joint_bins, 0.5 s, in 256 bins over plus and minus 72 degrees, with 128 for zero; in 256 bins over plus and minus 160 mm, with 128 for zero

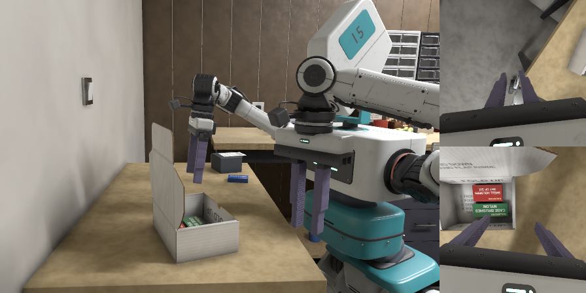R joints 125 36 -102 93 -67 95 -116, 478 -177 144, 12 -1 -99, -16 -99 -1, 111. L joints 135 51 -110 97 -61 103 -115, 420 280 162, 0 0 -100, 34 -94 0, 30. Torso joints 194. Base. Camera 796 754 404, -39 -90 -18, -92 39 2

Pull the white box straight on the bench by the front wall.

138 153 124 136 135 144 131 206 128 128 128 128 128 128 128 59 129 128 128 128
